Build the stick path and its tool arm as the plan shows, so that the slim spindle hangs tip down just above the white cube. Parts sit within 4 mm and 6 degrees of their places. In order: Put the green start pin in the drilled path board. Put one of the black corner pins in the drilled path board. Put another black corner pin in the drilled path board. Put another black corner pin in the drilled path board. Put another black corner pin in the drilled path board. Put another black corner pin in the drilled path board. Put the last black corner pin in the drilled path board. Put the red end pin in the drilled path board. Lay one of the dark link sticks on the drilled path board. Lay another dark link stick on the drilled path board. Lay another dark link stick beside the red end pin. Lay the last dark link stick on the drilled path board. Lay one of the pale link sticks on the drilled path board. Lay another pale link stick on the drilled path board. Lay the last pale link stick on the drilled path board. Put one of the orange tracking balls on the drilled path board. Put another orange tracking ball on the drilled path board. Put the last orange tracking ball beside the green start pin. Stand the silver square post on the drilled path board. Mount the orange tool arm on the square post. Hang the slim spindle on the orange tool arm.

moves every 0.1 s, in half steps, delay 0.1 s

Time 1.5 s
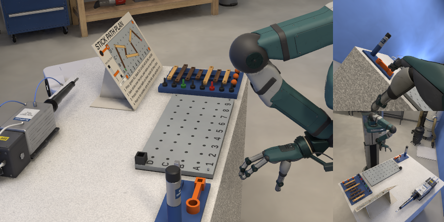C530 R564707508453588491412453495096t515488623i524605624m506606625e551611511

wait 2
Ri501500500
Ri502500500m501500500
Rm502500500
Rm502500500
hold
Ri501500500
hold
Rt500501500i500499500m500499500
R491490495500498503500t500511501i500485501m500488500
R480478487500496506500t500512501i500485501
R465460476500492508500t500515501i500487500m500488500
R452444464499490513500t500513500i500489500m500488500
R444434457498488514500t500512500i500488500m500488500
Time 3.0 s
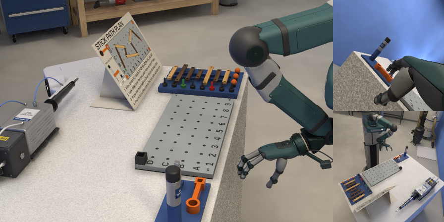C530 R558701504450586489414449491073t515502625i524589625m506593625e550606508

R443428450498486514500t500512500i500488500m500488500
R444426446498486514500t500512500i500488500m500488500
R445426441498486514500t500510500i500488500m500488500
R446428437498486511500t500509500i500495500m500488500
R448430436499486510500t500508500i500496500m500495500
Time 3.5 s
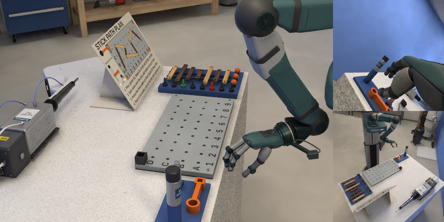C530 R543682490442579481423439482037t515520624i524570626m506573625e552583498

R448432433499486507500t500503500i500498500m500496500
R445436430499486504500i500499500m500499500
R443440429500488503500t500504499i500497499m500495499
R439442427501488499500t500501500i500499500m500499500
R433448428505490491500t500505499i500497499m500498499
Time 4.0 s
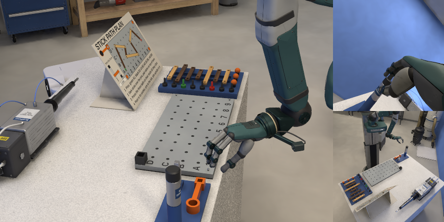C530 R530667474441576474428435474027t515525624i524567625m506568625e561559491

R426452429508492486500t500500501i500501500m500501500
R420454437510494480500
R416456444515496475500
R418458457516498471500t500499500
R424460471517500467500
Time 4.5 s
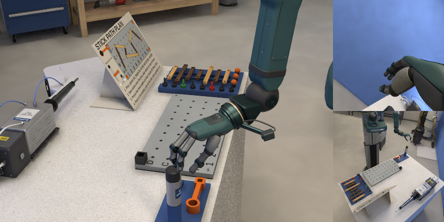C530 R510655457454586477422448465025t515527625i524567625m506567625e574539491

R433460487517502467500
R442460501517504467500
R454460512516504465500
R464460518514506467500
R473466521512504473500
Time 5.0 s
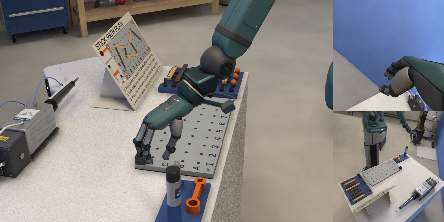C530 R493644455484598493410483461026t515526625i524567625m506567625e579531496

R482472519509504481500
R489480515507502487500
R493486510504502490500
R496492507
R497496506501500496500
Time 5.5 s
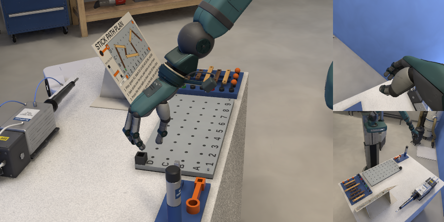C530 R490638458499600499407498463026t515526625i524567625m506567625e580530498

hold
hold
R501498501500500500500
hold
hold
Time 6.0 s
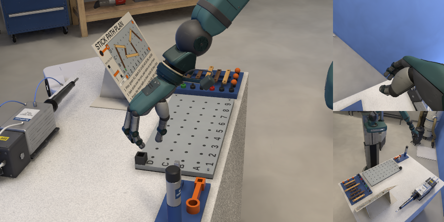C530 R490638459500600500407500463026t515526625i524567625m506567625e580530499

R500500500
hold
B501500495
R500500500 B502500486
B504500476
R499500504 B506500466
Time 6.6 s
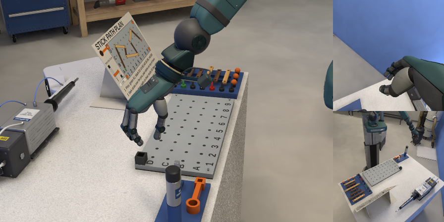C530 R488638463500600500406500465026t515526625i524567625m506567625e579530500

B507500458
B508500450
R500500500 B509499442
R500500503 B511499435
B512499430
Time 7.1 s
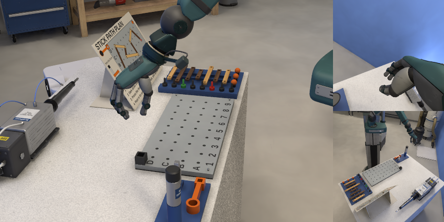C530 R479638494500600500402500483026t515526625i524567625m506567625e575530513

B513499426
B513499421
B514499418
B514499416
R500500503 B514499416
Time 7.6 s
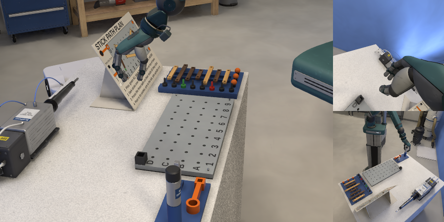C530 R475638541500600500400500508026t515526625i524567625m506567625e572530537

B514499416
B514499418
B513499420
B513499423
B512499428
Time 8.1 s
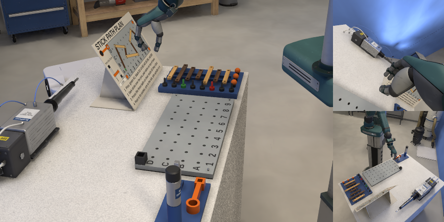C530 R487638601500600500408500540026t515526625i524567625m506567625e578530563

B511499434
B510499441
R500498497 B509499448
B507499456
B506499465
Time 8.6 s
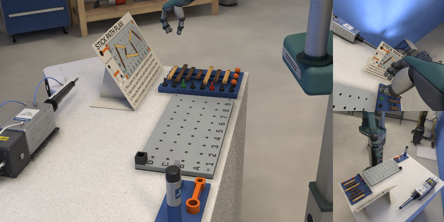C530 R505638634500600500418500558026t515526625i524567625m506567625e587530581

B505500474
B503500483
R499500499
hold
hold
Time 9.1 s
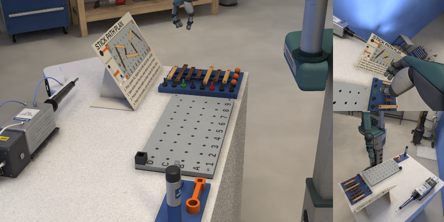C530 R514638647500600500424500564026t515526625i524567625m506567625e591530587

hold
R501500501
hold
hold
hold
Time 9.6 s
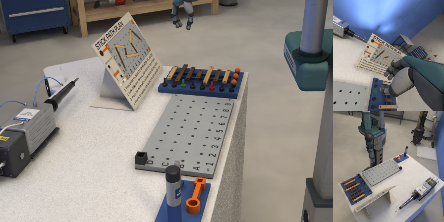C530 R514638647500600500424500564026t515526625i524567625m506567625e591530587

R500506500
R501516501e500516500
R500528500e501530499
R500540500e501542499
R500548500e499546501
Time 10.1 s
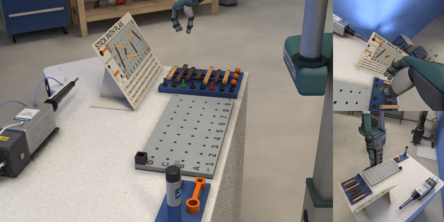C530 R514642647500600500423500564026t515526625i524567625m506567625e591533587

R501556501e496548504
R500548500e499544501
R500542500e500542500
R501542499e500542500
R501540499e500542500
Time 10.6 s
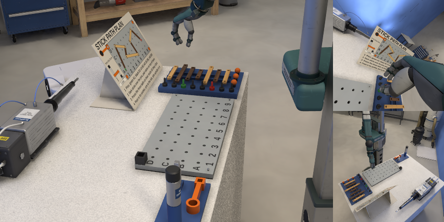C530 R514655647500600500423500564026t515526625i524567625m506567625e590545587

R500540500e501542499
R500540500e501542499
R500542500e500542500
R500540500e500542500
R500542500e500542500
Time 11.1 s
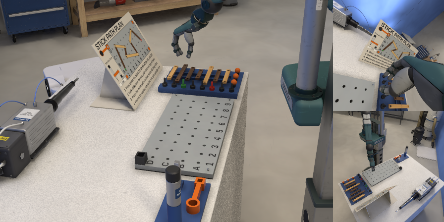C530 R514665647500600500423500564026t515526625i524567625m506567625e590556587

R501542501e500542500
R503542500e500542500
R501540499e501542499
R500536500e503540497
R500526500e504534496
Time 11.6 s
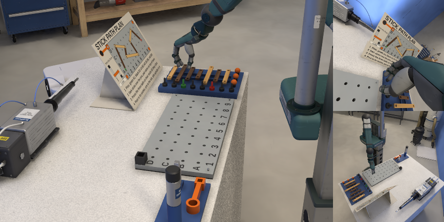C530 R514677647500600500423500564026t515526625i524567625m506567625e590567587

R500512500
hold
R500500500
hold
hold
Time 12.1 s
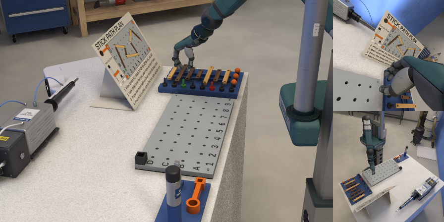C530 R514679647500600500423500564026t515526625i524567625m506567625e591572586

R499512518500502500500
R500522538500506500500
R500536562500508500500
R499544578500510500500
R498552588500510500500
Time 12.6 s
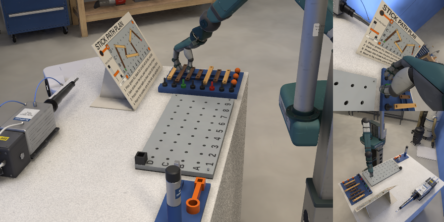C530 R513684654500600500426500567026t515526625i524567625m506567625e589576591

R499552589500510500500
R501548582501510501500
R501542569501508501500
R502536545
R502532524501502501500
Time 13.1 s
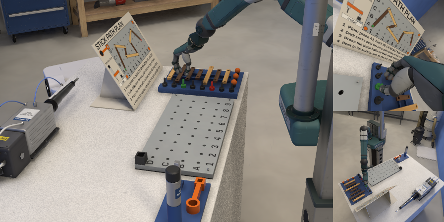C530 R513697676500600499432501573026t515526625i524567625m506567625e584593604

R500524508
R501516501
R500510500
hold
R500502500
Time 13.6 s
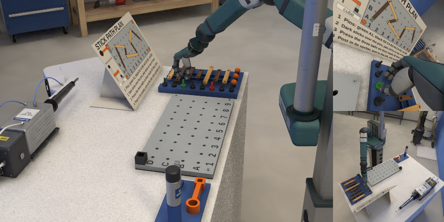C530 R513702678500600500433500574026t515526625i524567625m506567625e583598606

hold
hold
R503514500
R503526500
R501532499
R500530500
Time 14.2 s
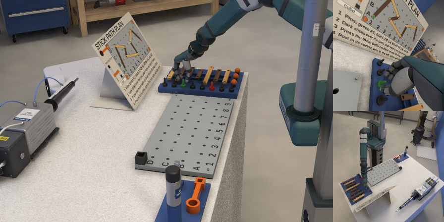C530 R513705678500600500433500574026t515526625i524567625m506567625e583599607

R500528500
R500522500
R501516499
R501508499
hold
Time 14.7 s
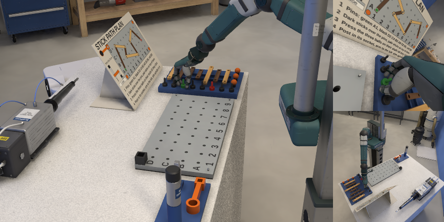C530 R513711678500600500433500574026t515526625i524567625m506567625e582604608

hold
Rt500507499i500497500m500496500
hold
Ri500497500m500496500
Rt500503500i500496500m500496500
Rt500498500m501500500
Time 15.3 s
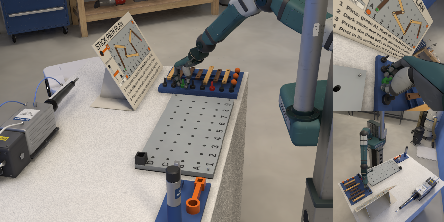C530 R513712677500600500433500574018t515531624i524564625m506564625e582604608

Ri500496500m500501500
Rt500504499i500499500m500498499
Rt501516496i499496499m499492498
Rt502520494i499493497m500490496
hold
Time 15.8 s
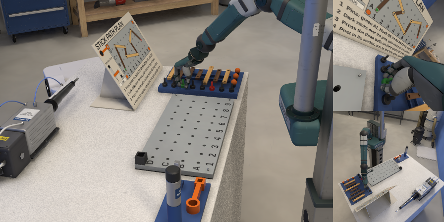C530 R513712677500600500433500574016t515531624i524561625m506563625e582604608

Ri499492497m500490496
Rt501517494
Rt501518494m499489496
Ri498492498
Rt501519493i498491497m499489495
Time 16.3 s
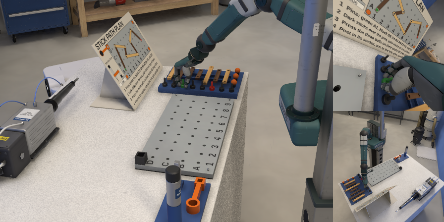C530 R513712677500600500433500574013t516533624i524561625m506562625e582604608

R500496500
R500478500t501520493m500488495
R501456496
R503438476500498500500t501521492
R502432450500494500500t501522492i498491497
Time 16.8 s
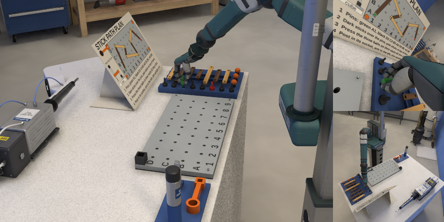C530 R513706677500600500432500574013t515533624i524560625m507562625e582601607

R505446421500492500500
R507466401499488499500t502524491i498489496m499487494
R507484389499486499500
R507494386499486499500
R505500385499486499500m499486494
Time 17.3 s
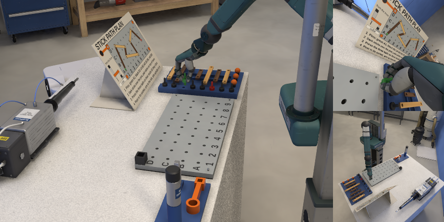C530 R515696654500600501426499567013t515533624i523560625m507562625e585583596

R505500385499484499500
R505502385499484499500
R505502382499484499500
R505500382499482499500
R504500384499482499500
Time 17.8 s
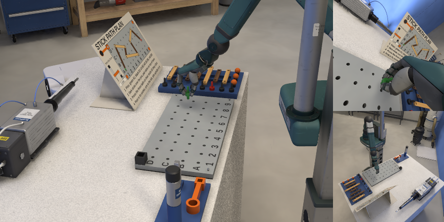C530 R517696624500600500417500555013t515533624i523560625m506562625e586573583

R505500385500480500500
R504500384500480500500
R505500382499478499500
R505500382499478499500
R505500382500476500500
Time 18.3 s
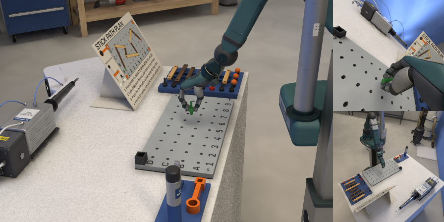C530 R519696595500600501408500539013t515533624i523560625m506562625e587567571

R504500381500476500500
R504500381499474499500
R504502381499474499500
R505504382497474500500
R507508384499474501500
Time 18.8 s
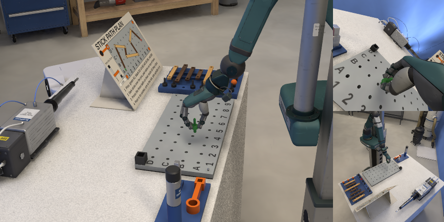C530 R520696566500600501401500517013t515533624i523560625m506562625e587564559

R506522396499476501500
R502534415499480499500
R499540445499488499500
R499536472
R501528487t501523491i499490497
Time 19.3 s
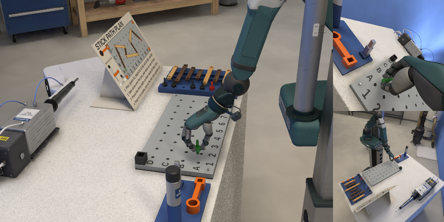C530 R521703546500600500400500500013t515533624i523560625m506562625e582567550

R503518494
R500510497
R501508499500500500500
R500504500
hold
